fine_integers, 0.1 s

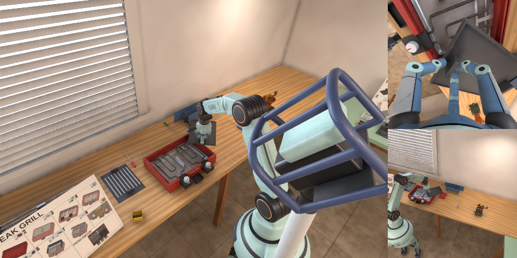R 425 -348 179, 4 -11 -99, 30 -95 12, 10, tips 0 -22 145, 8 7 142, -2 7 144. Base. Camera 109 622 1103, 28 -72 -64, -92 -39 4
42509,-34807,17876,29917,4683,354,1039,0,-2178,14476,781,726,14207,-196,688,14358,0,0,0

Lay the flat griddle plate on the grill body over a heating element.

42634,-34708,18019,29777,4670,361,2181,0,615,12894,-1800,-1015,11791,2579,-1502,11232,-2480,-1646,-6
